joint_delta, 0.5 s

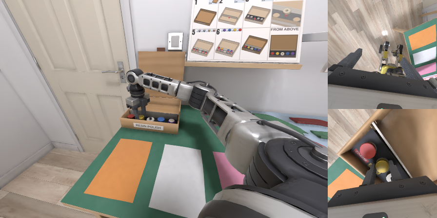R joints 85 42 -75 71 82 -100 16, 545 -290 48, 0 0 -100, 21 -98 0, 36. L joints -10 146 46 86 147 -110 36, 329 234 378, 0 0 -100, 0 -100 0, 110. Torso joints 273. Base. Head -42 30. Camera 107 -60 371, 64 -58 -50, -67 -74 0

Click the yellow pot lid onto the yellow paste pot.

R502499502499502495500490 L500500500501500500500500 B500500500
